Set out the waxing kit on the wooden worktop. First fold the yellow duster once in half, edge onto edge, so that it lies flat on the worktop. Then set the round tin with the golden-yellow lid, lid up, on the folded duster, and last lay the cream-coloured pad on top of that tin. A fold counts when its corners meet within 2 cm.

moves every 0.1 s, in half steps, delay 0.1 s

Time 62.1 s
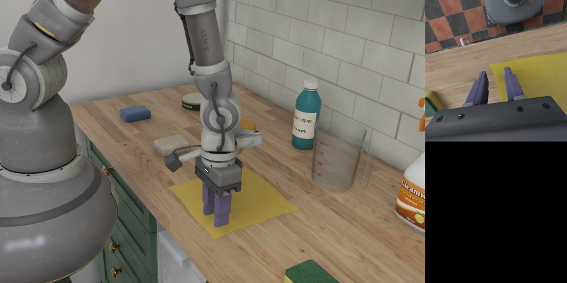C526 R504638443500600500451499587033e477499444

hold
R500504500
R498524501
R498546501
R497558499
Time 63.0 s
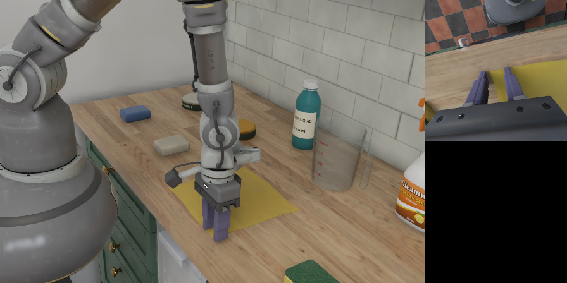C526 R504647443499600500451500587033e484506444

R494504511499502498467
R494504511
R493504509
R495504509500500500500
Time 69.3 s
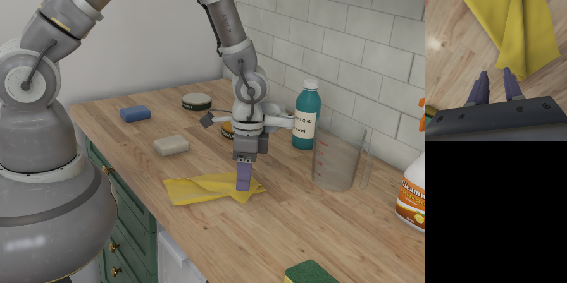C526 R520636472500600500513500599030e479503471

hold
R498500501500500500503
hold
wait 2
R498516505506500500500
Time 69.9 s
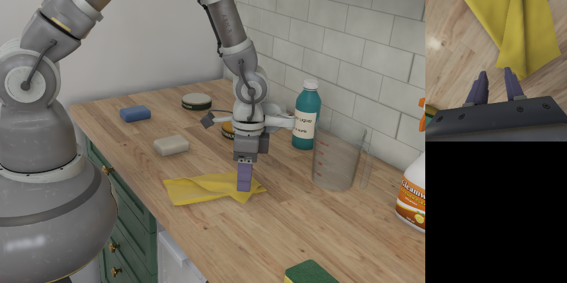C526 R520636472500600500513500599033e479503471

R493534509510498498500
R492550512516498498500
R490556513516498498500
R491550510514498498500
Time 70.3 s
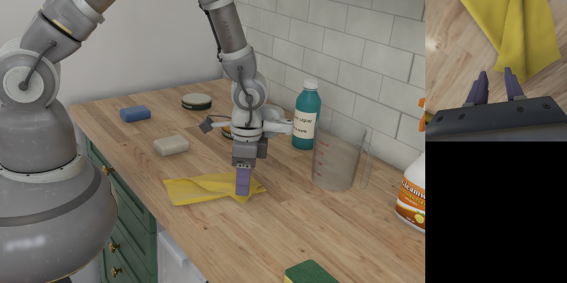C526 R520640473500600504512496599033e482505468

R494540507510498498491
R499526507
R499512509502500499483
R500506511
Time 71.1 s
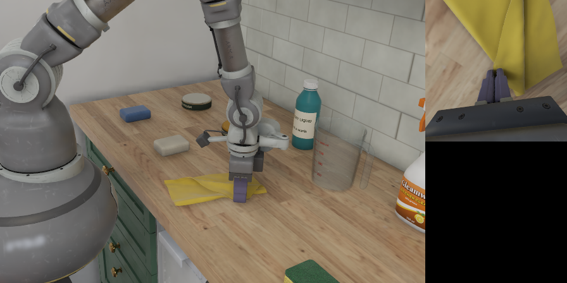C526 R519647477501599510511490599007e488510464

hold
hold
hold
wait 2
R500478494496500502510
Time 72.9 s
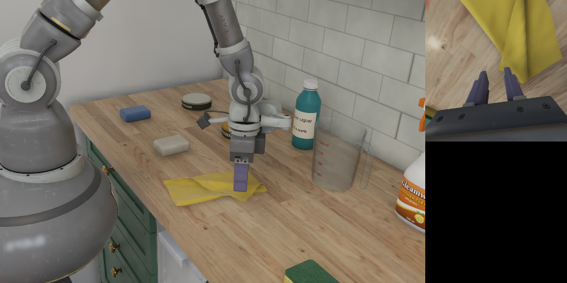C526 R518636473500600500511500599032e479503472

R501534513504498500497
R501550519506498500500
R504556520508498499500
R502550516
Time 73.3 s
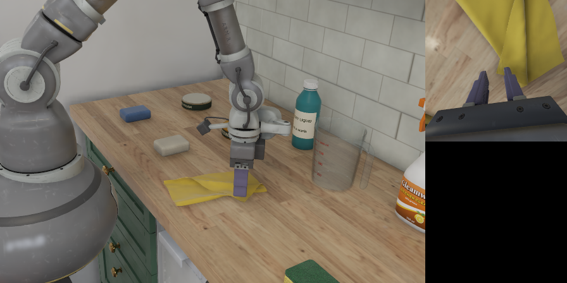C526 R518642475500600502510498599029e483507471

R502540510
R500526506
R499514503
hold
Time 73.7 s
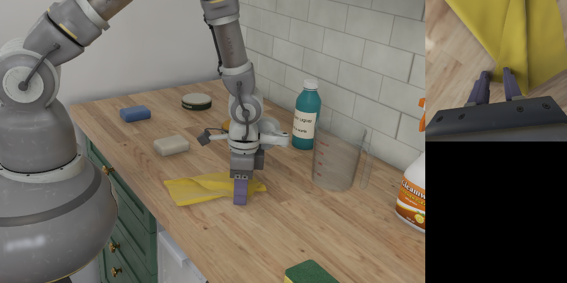C526 R519647476500600504510496599029e486510470

hold
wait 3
R500504504500500500493
R500504506500500500486
R500504511
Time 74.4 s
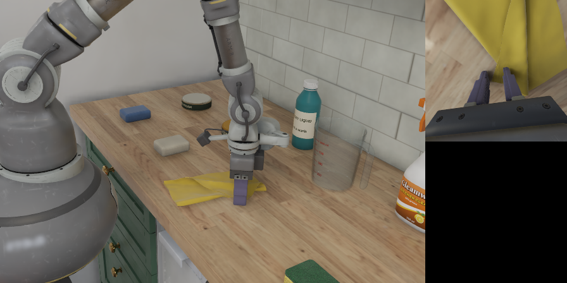C526 R519647476501600505510495599029e487510470

R501504513500500500471
R501504513
R499504509
hold
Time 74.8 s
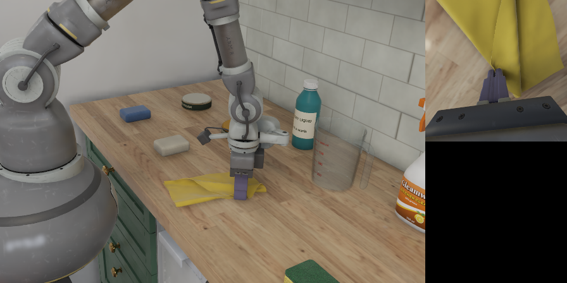C526 R519647478501600505510495599003e487511470

R500504506
hold
hold
R499482509
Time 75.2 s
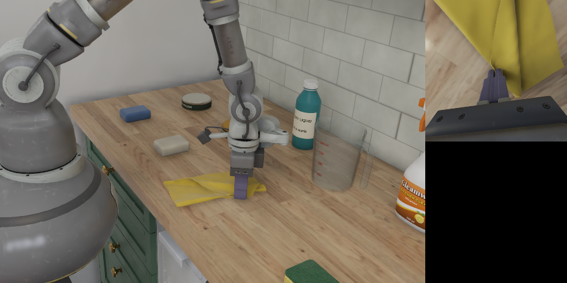C526 R519647479500600505510495599003e486511471

R501460517497500499500
R502438532495500493500
R501428545495500487500
R503432566491500478500
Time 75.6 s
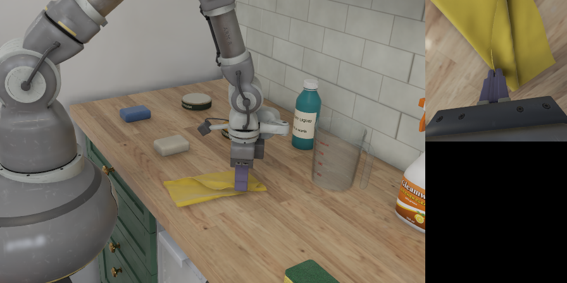C526 R519640482503600503510496599003e481506475

R503448581490500471500
R504478594489500468500
R504508594492500469500
R506530582495500476500
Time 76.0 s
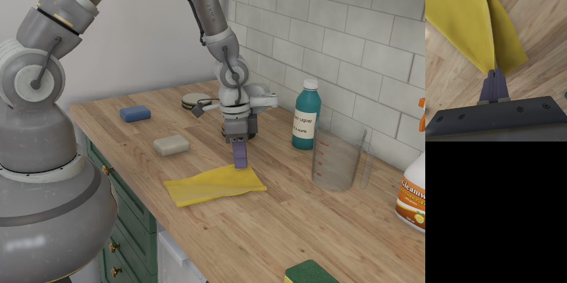C526 R520635495518598498510500600003e470502490

R504540563
R501532540
hold
hold
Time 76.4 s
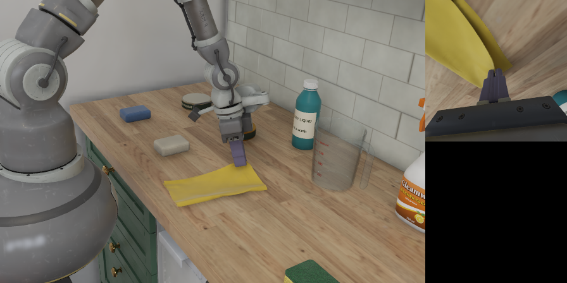C526 R520640503524597497510501600003e469507498

hold
hold
R499508509
R497516519
R496524528
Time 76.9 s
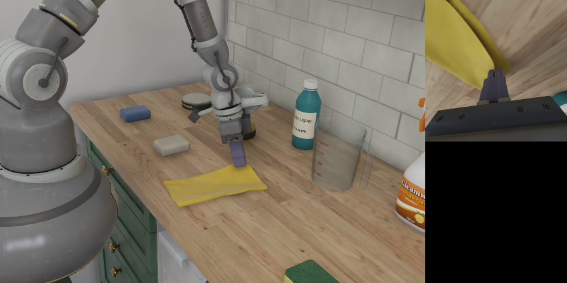C526 R520641505524597497510500600003e469508500

R495526530500500500514
R496520521
R496512512
hold
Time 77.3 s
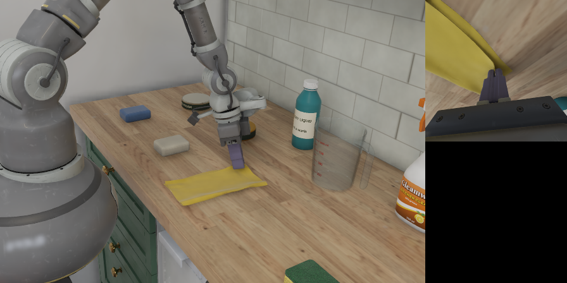C526 R520645508524597497510500600009e469511503

hold
hold
R501500502
R501498508
R501498519
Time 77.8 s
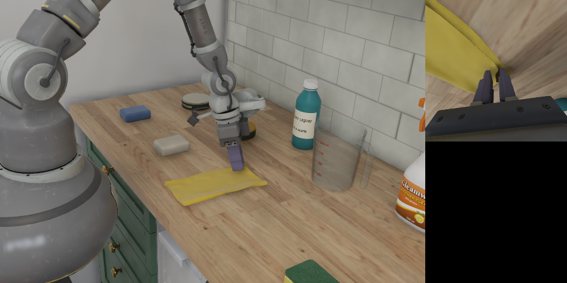C526 R520645509524597497510500600017e469512504

R502500527
R501504530
R502508527
R503510523
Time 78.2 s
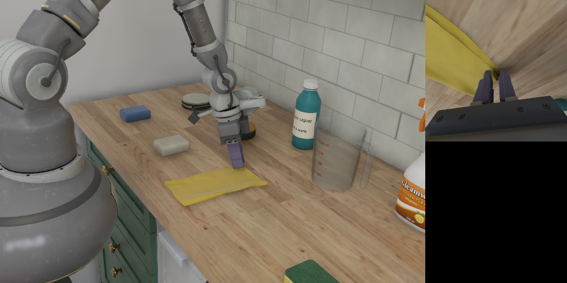C526 R520645512524597497510500600017e468513506

R502510514
R499504509
R500482504
R495460504501502502520
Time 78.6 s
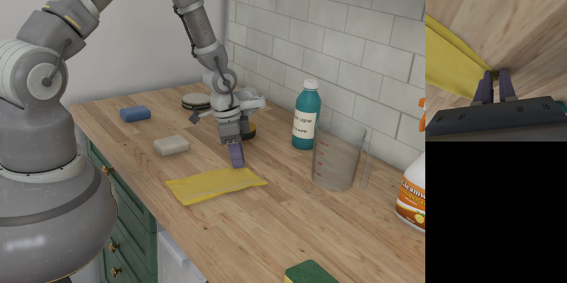C526 R520646515524597497510500600017e467514508

R484436509502508506500
R467422514503516514540
R443422525506526526540
R428430534507536534540
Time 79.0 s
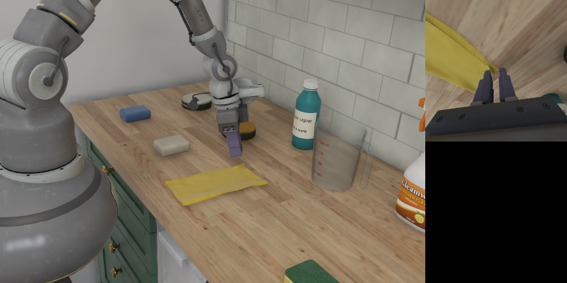C526 R517637516520598498514499599027e463509506

R428444534508536536540
R439458530506530530538
R458474519504520520500
hold
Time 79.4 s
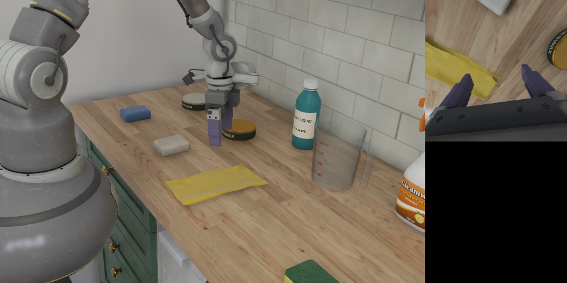C526 R507628521502600500533500595094e457502503

hold
hold
hold
R504504526500486500500
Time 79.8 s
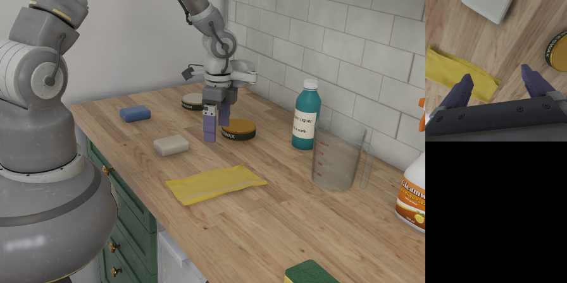C526 R505628522500600500535500594094e457502503

R508510557500470500500
R515516600500446500500
R522522632500428500500
R525524650500416500500
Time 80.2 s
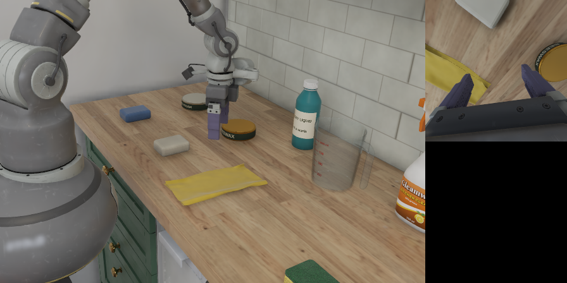C526 R507629531500600500519500598094e457505506

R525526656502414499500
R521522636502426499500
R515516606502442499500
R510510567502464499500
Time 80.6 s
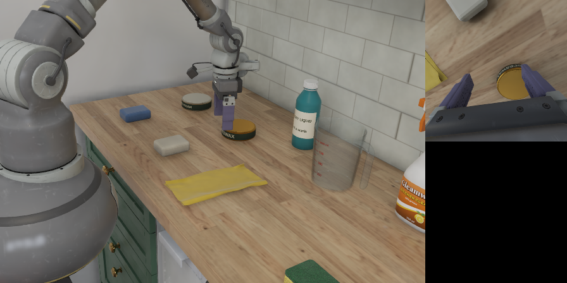C526 R510633553500600499476501597094e461516514

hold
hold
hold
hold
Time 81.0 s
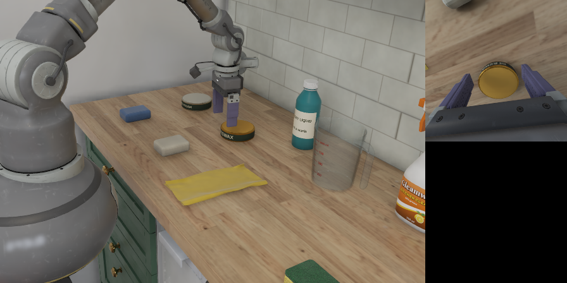C526 R511634559500600499465501594094e463520517

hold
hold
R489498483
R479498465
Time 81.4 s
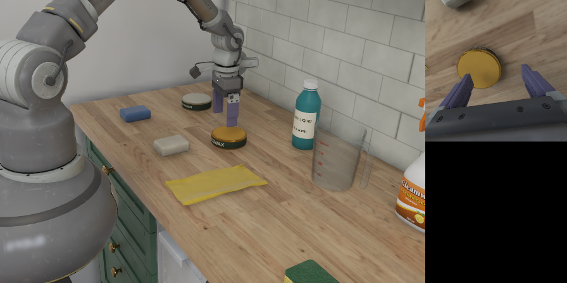C526 R511634559500600500465500594094e463520517

R466498443
R458498429
R458500429
R462500440
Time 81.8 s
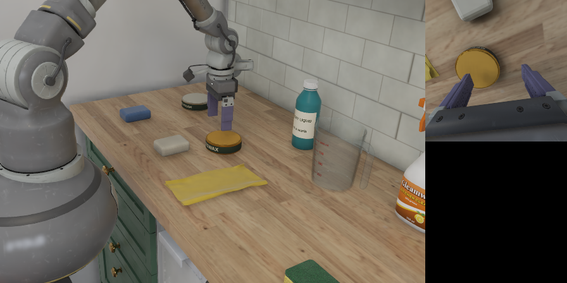C526 R506634550501600500465500594094e461514513

R475500460
hold
hold
hold
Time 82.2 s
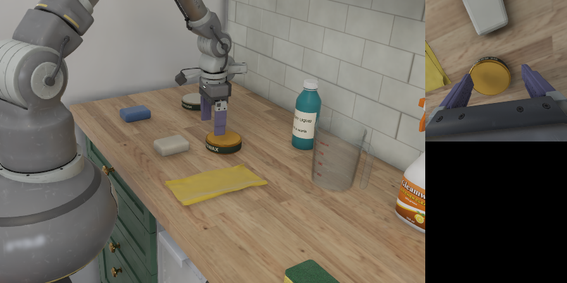C526 R503634545500600500465500594094e460511511

hold
R493510483
R489522468
R486538460
R488550466
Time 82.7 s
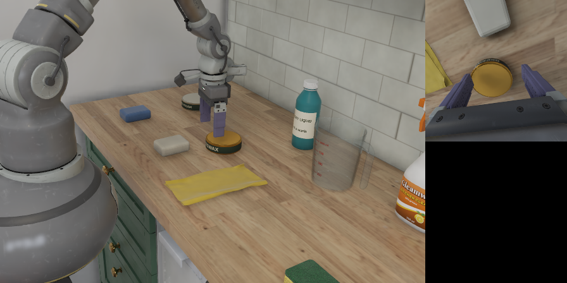C526 R502636542500600500465500594094e461511510

R494558481
R501558491
R508544499
R514528503
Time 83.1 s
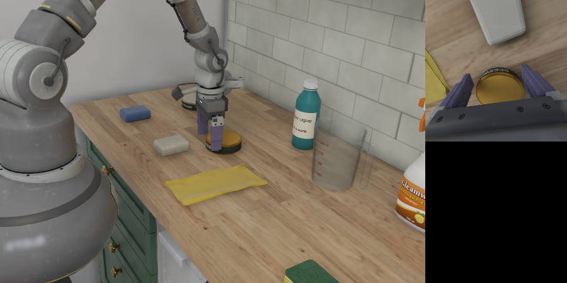C526 R501643539500600500465500594094e463514511

R518514508
R518506508
hold
R510498503
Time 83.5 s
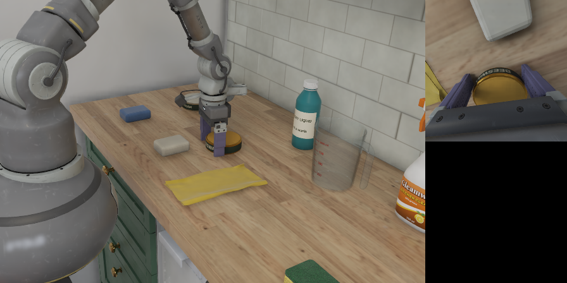C526 R504647540500600500465500594094e466518513

hold
R502500499500500500492
R500500500
hold
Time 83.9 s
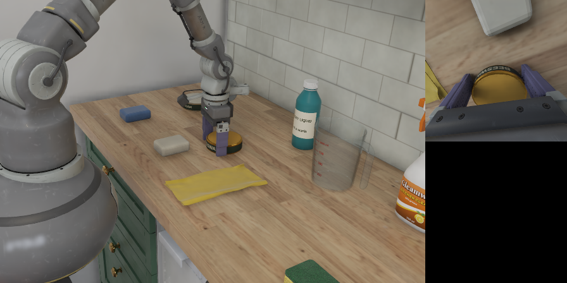C526 R504647540500600500465500594094e466518513

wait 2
R500500500500500500490
R500498500
R500486500
R500474500
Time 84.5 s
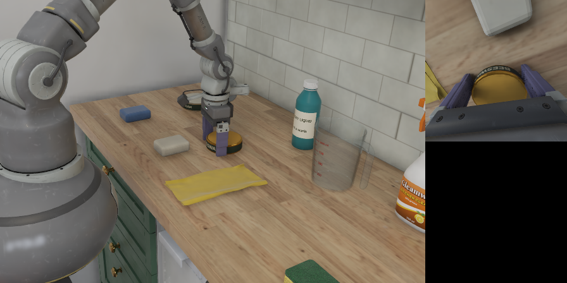C526 R504647540500600500465500594094e466518513

R500462500
R499460498
R499468498
hold
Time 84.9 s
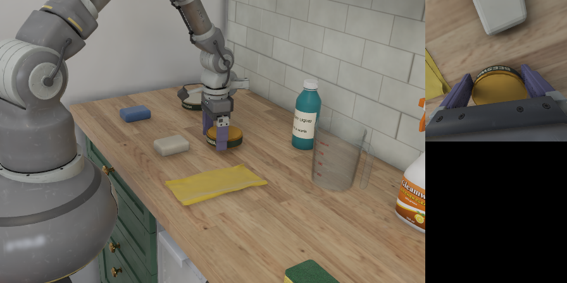C526 R504642540500600500465500594094e464515511

R500490500
hold
hold
R497480482
R494462459
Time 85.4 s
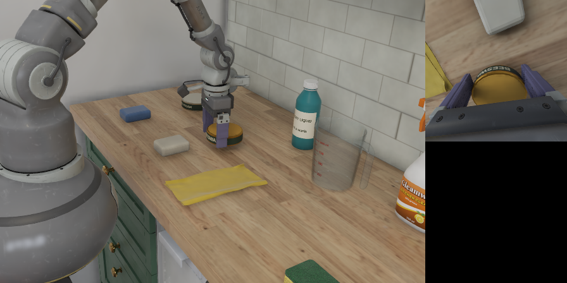C526 R504641540500600500465500594094e464514511

R491450419502496499500
R487452384500494500500
R482468352500492500500
R479484333498490501500
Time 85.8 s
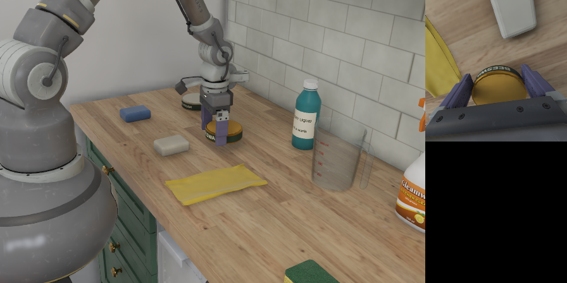C526 R503634528500600500463500593094e463504501

R475496324500488500500
R477504328498488501500
R480522351498490501500
R483540384
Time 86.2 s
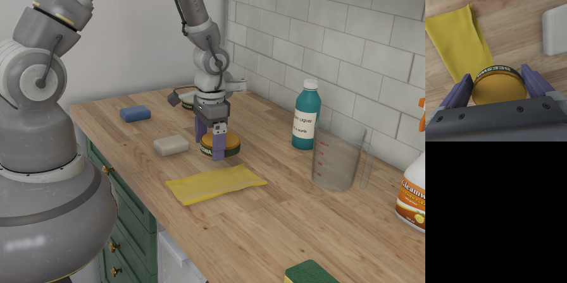C526 R500634506500600501458500591094e466499489

R488554423
R492556454500498500500
R496550474
R497544488500500500510
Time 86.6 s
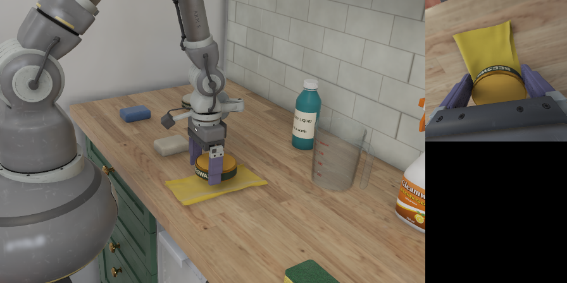C526 R498642490500600500456500590094e475503482

R498530496
hold
hold
hold
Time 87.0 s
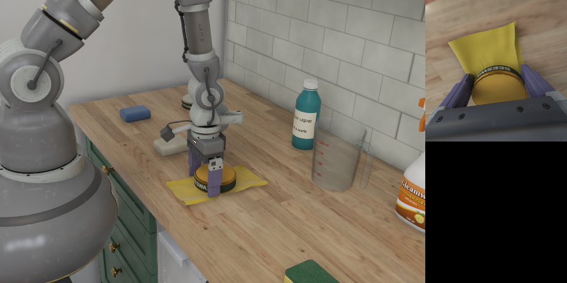C526 R498646489500600499456500590094e478506483

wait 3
R500502500
hold
hold
R495488498
R490474496
